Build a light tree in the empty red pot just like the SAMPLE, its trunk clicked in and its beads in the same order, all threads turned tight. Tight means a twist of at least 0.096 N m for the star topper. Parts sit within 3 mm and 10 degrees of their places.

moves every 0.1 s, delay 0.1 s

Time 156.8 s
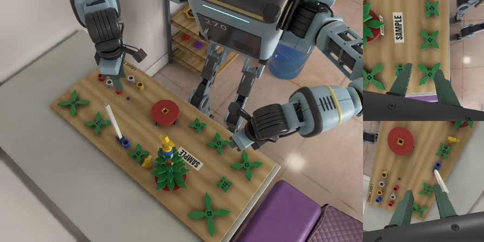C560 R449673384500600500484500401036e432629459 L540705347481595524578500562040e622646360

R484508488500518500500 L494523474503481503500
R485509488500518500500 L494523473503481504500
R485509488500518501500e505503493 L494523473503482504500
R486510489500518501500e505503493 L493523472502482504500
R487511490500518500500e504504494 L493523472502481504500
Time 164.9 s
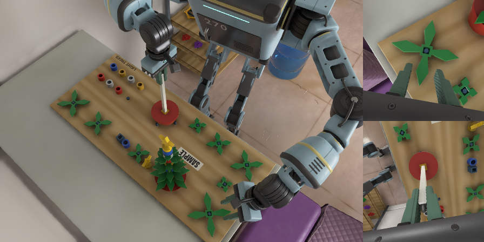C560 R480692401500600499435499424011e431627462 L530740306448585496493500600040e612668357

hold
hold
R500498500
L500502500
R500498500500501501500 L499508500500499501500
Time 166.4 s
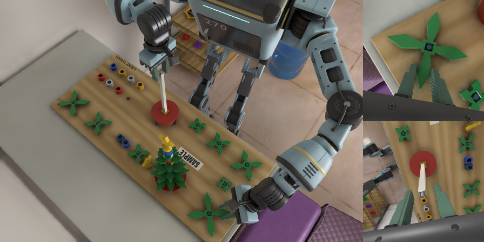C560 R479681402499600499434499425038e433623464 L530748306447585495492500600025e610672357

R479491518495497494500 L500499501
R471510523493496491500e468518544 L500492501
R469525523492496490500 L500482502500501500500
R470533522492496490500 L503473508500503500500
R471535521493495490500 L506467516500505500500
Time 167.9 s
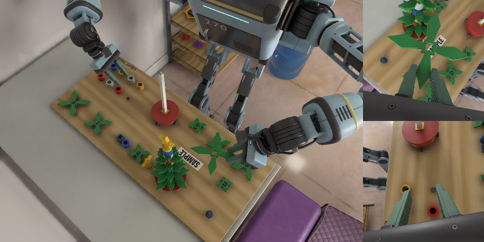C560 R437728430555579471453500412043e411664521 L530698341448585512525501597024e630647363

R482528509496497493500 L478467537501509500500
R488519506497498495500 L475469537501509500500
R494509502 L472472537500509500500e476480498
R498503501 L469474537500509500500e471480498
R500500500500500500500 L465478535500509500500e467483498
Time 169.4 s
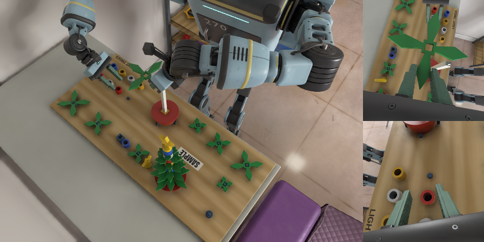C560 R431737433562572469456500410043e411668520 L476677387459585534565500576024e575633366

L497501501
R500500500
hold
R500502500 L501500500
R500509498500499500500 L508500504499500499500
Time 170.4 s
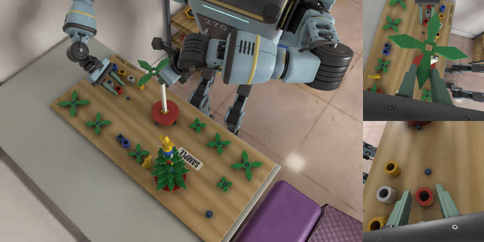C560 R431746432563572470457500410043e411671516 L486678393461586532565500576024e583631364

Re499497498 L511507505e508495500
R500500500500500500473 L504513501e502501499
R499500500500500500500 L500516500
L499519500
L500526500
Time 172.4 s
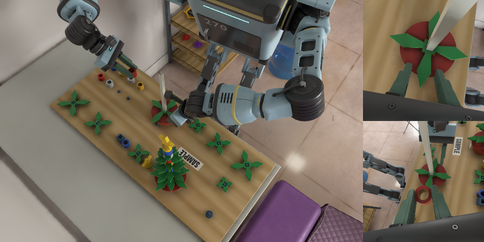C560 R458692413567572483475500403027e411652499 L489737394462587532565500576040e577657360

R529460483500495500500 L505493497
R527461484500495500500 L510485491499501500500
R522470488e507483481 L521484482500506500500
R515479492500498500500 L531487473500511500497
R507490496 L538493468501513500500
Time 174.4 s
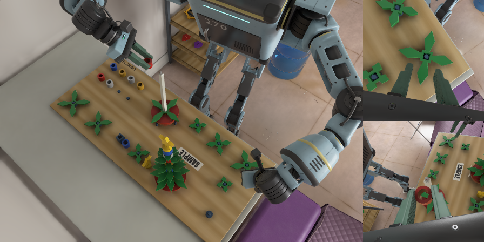C560 R472673405568572487482500402027e414643487 L556739339496585553600500508037e614668357

hold
hold
R505501498
R512501495
R517502493
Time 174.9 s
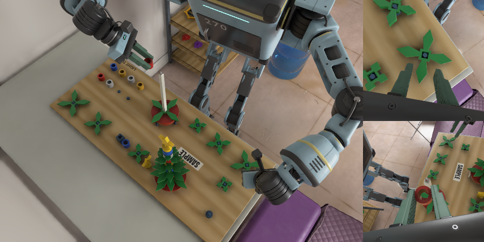C560 R474674404568572487482500402027e415643485 L556739339496585553600500507037e614668357

R520502493
R518502494
R513502495
R507507497
R502512499
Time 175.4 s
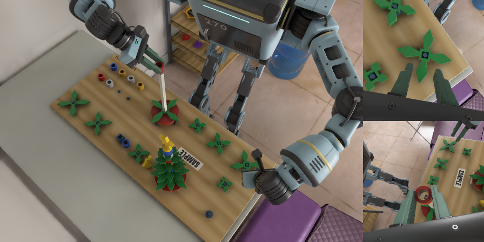C560 R482676401568572487482500402027e416643480 L556739339496585553600500507037e614668357

R500516500
R500518500e499503501
R500526500
R500535500
R500545501
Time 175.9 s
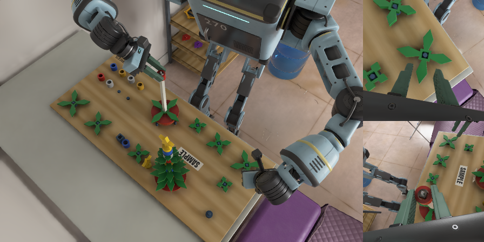C560 R482688401568572488482500402027e415648480 L557739339496585553600500507037e614668357

R499550500
R499553500e499522495
R500553500e500520495
R500553500
R500552501
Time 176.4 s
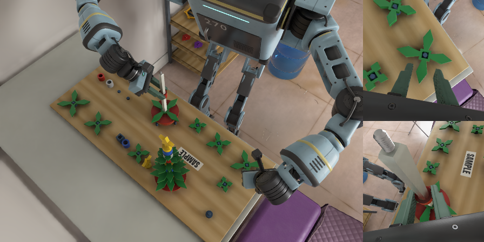C560 R482716401569572488482500402027e414660478 L556739339496585553600500507037e614668357

R500545501
R500535501
R500524501
R500514501501500501516
R499507501
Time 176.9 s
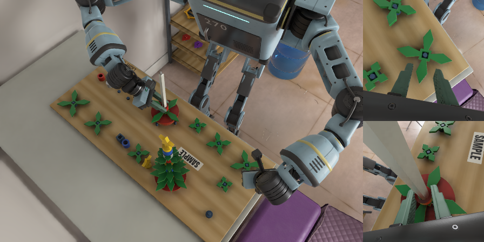C560 R482733401568572487482500402027e415669476 L556739339496585553600500507037e614668357

R500502501500500500500
hold
R499498500
R493491500e498492503
R486485502500502500497
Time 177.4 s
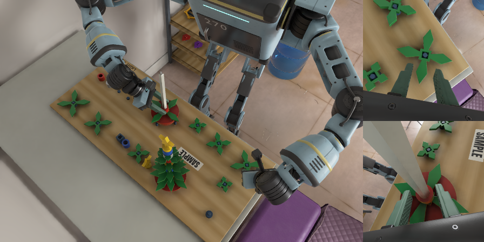C560 R481732401569572487482500402043e415668477 L556739339496585553600500507037e614668357

R474486505501508501500
R464491507501514502500
R457497509501518503500
R453501510501519503500
R453504511502519503500e495494534
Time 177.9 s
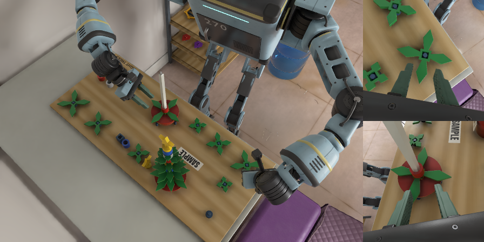C560 R461728406560574472458500409040e411664493 L556739339496585553600500507037e614668357

R453505511502518503500e497494531
R453506511502518503500e498496530
R452508512502519503500e499499530
R452507511502519503500e500499526
R452506511502519502500e501499522
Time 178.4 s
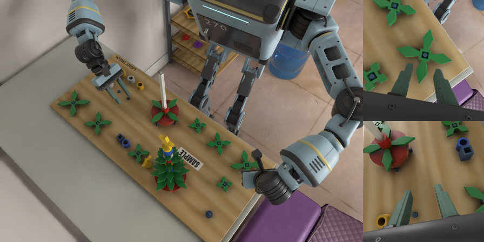C560 R436732412544578456429500429040e410662509 L556739339496585553600500507037e614668357

R452507512502519502500
R452508513503519502500
R452507513503519502500
R452507513503519502500
R452507513503519502500
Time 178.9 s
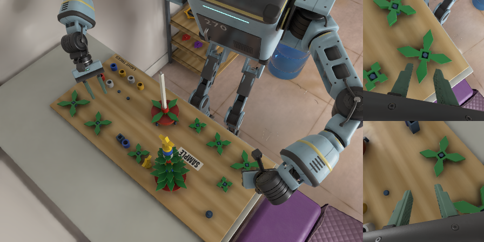C560 R410735419524582448409500458040e411663519 L556739339496585553600500507037e614668357

R453507513503518502500
R454506513503518501500e501497505
R457505513503517501500
R466503510502514501500
R477503507502509500500
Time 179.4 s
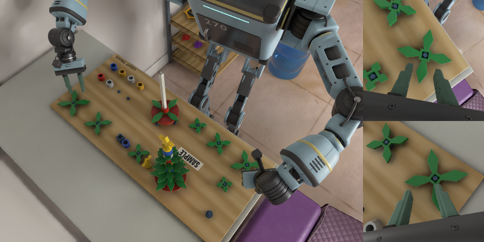C560 R387738425507584447401500488040e411663521 L556739339496585553600500507037e614668357

R488501503501504500500
hold
R500500500
hold
R500501500
R500508500500501501500
R501515500
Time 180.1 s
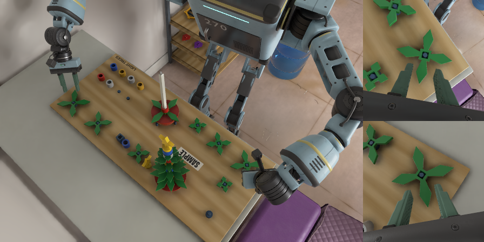C560 R384739426504585447400500492040e411663520 L556739339496585553600500507037e614668357

R501518500
R500517501
R500511500
R500505500
R500502500
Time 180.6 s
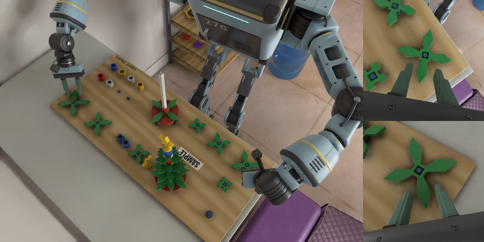C560 R384746426504585447400500492040e411665518 L556739339496585553600500507037e614668357

R500501500
hold
R500500500499500500473
hold
R500500501500500500500
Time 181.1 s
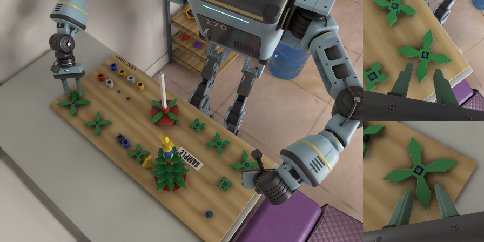C560 R384747426504585447400500493027e411666519 L556739339496585553600500507037e614668357

hold
R500498500
R501491500
R502481499500498500500
R509473497500494500500
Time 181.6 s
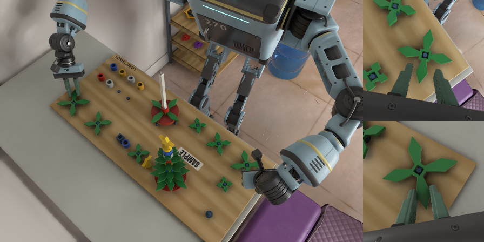C560 R384744427504585447400500492023e411664520 L556739339496585553600500507037e614668357

R517467495500489500500
R524463494500485499500e501489505
R528460494500482499500
R530459494500481500500
R532459494500481500500
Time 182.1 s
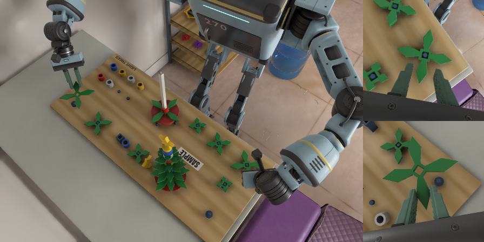C560 R397723424518585450406499465023e412660523 L556739339496585553600500507037e614668357

R532460494500481499500
R533460494500481499500
R534461495500481500500
R535462495500481500500e500486488
R535463495500481499500e500484487
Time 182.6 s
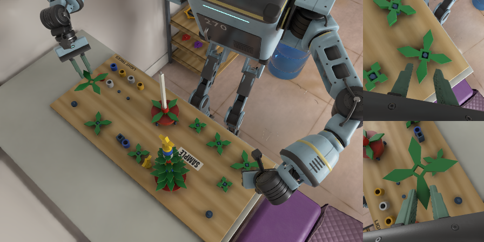C560 R413704421532585459422499437023e412655519 L556739339496585553600500507037e614668357

R537464495500481499500
R538467496500481500500
R539466496500481500500
R540469496500481500500
R542472495500481499500
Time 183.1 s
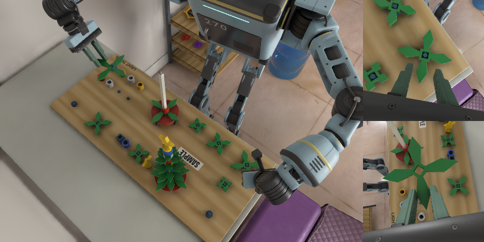C560 R436684419546585474452499412023e412647510 L556739339496585553600500507037e614668357

R544475494500481499500e503484475
R544478493500481500500e505482472
R546483492500481500500e506484470
R547490491500482499500e507488467 L500500500
R546497489500482499500e508492464
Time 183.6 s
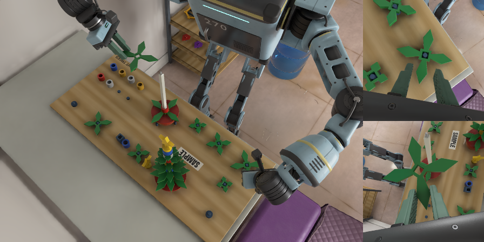C560 R457674415551585490482500402023e414639494 L556739339496585553600500507037e614668357

R541504487500483500500e509495464
R531507488500487500500e509496469
R520506491500492499500
R510503496499496499500
hold
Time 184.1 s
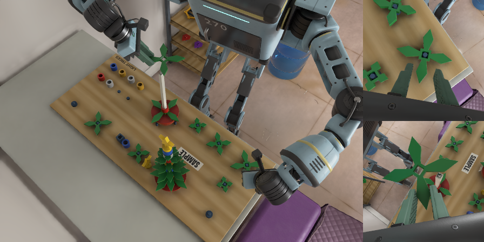C560 R474676410553585503506500400023e418637480 L556739339496585553600500507037e614668357

R500500500500500500500
R499500500
R499501498
R496502491
R492502484
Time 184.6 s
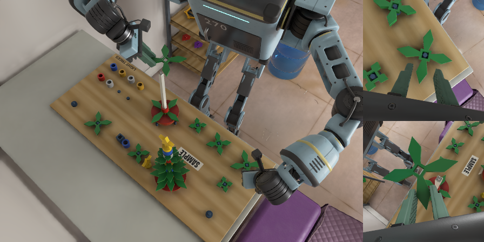C560 R474676409553585503506500400023e418638479 L556739339496585553600500507037e614668357

R490503480
R491504481
R495508489
R498511497
R500514500
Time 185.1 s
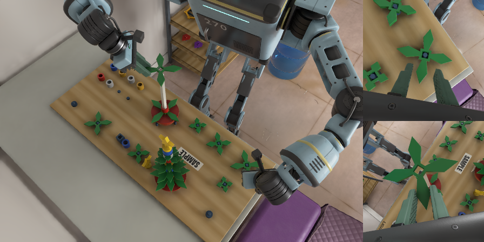C560 R470680401553585503506500400023e419640473 L556739339496585553600500507037e614668357

R500516500e499503500
R500523500
R500530500
R499540501
R499545501
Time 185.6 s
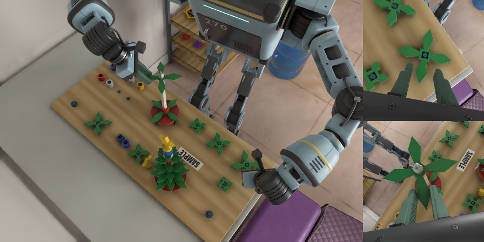C560 R470694401553585503506500400023e418645473 L556739339496585553600500507037e614668357

R499550501e497520498
R499550501e499519495
R499550501e499520496
R499549501500500501500e500521495
R499541501
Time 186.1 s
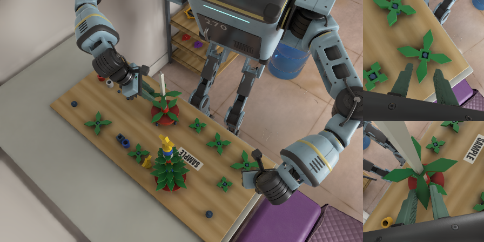C560 R470720401553585503506500400023e417657471 L556739339496585553600500507037e614668357

R499531501
R498522501
R498514501500499500516
R498507501
hold
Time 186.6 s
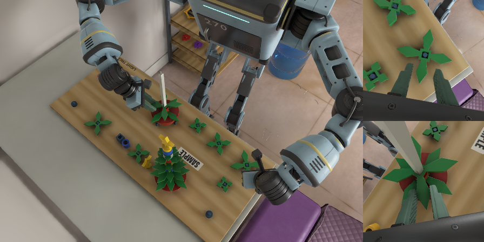C560 R470731401553585503506499400030e417662470 L557739339496585553600500507037e614668357

hold
R500498500
R496492500
R489485501500502500503
R481483511500507498500
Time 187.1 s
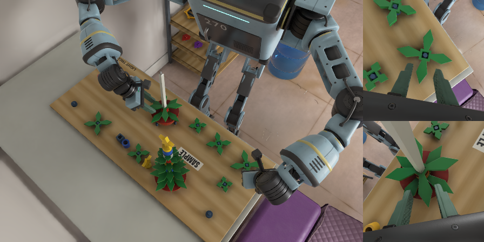C560 R469729401553585503506500400042e417661472 L556739339496585553600500507037e614668357

R476486525500512495500e485494541
R476495537500515494500
R481504543500515493500
R485512545500516493500
R488518545499516494500
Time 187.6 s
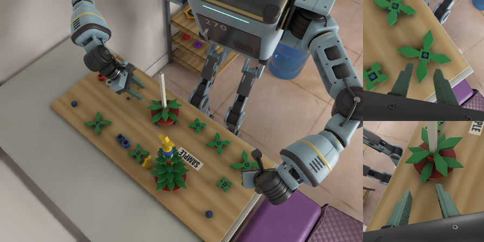C560 R457727420560579487479500402042e410662500 L556739339496585553600500507037e614668357

R490521542499515494500
R492522537498514494500
R495519528499511496500
R497514518499507497500
R499507508
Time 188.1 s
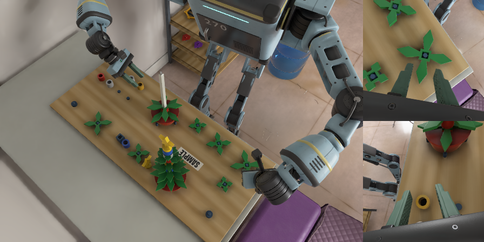C560 R453736437562573472459500409042e412667525 L556739339496585553600500507037e614668357

R500502503500501500500
R500500500
hold
R500502499
R500509499500500499500
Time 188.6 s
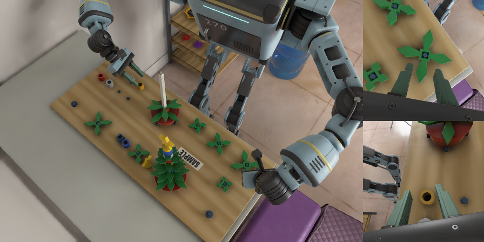C560 R453737438562572470457500410042e413667525 L556739339496585553600500507037e614668357

R501516498
R501519498
R501519499
R501513500e499501493
R500506500
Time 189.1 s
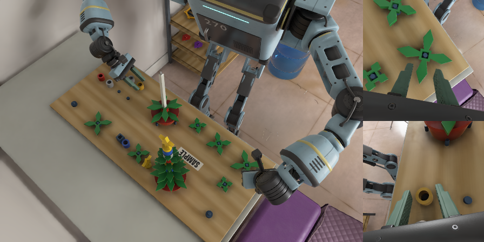C560 R454746437563572470457500410042e412670521 L556739339496585553600500507037e614668357

hold
hold
R500500500500500500474
hold
hold
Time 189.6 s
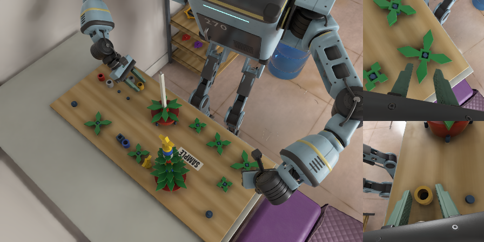C560 R454747437563572470457500410034e412669521 L556739339496585553600500507037e614668357

hold
R500499500
R500492500
R501482499
R503473497500499500500
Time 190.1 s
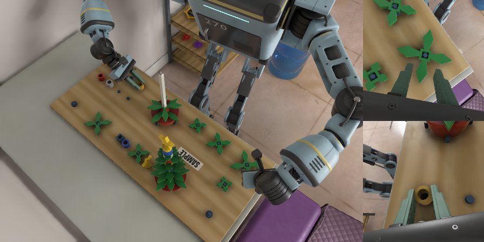C560 R454744437563572470457500410027e412668522 L556739339496585553600500507037e614668357

R505467495500497500500
R508460491500496500500
R510454487500495499500
R513453484500495499500e497487485
R515454483500495500500e497485480
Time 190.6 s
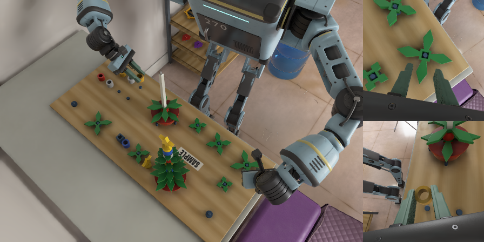C560 R457724433565572474462500407027e411663520 L556739339496585553600500507037e614668357

R516455482500495500500e497484479
R516455481500495499500
R516455481500494499500
R516455480500494500500
R516455480500495500500
